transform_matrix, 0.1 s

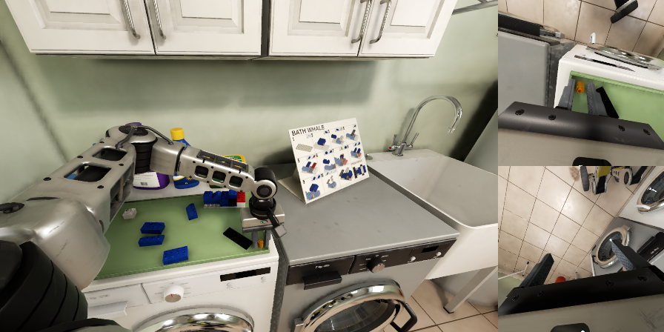R 279 -292 1087, 0 0 -100, 0 100 0, 110. L 426 237 880, 0 0 -100, -71 70 0, 23. Base. Head 36 29. Camera 114 53 1332, 71 52 -48, 59 -81 0
right matrix: -1.000 0.002 0.000 0.279 0.002 1.000 0.000 -0.292 0.000 0.000 -1.000 1.087; gripper: 0.110
left matrix: -0.700 -0.714 -0.001 0.426 -0.714 0.700 -0.005 0.237 0.004 -0.003 -1.000 0.880; gripper: 0.023
base: 0.000 0.000 0.000
head: 0.628 0.499

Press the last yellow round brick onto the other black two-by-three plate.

left matrix: -0.700 -0.714 0.000 0.425 -0.714 0.700 -0.006 0.237 0.004 -0.004 -1.000 0.877
head: 0.627 0.499
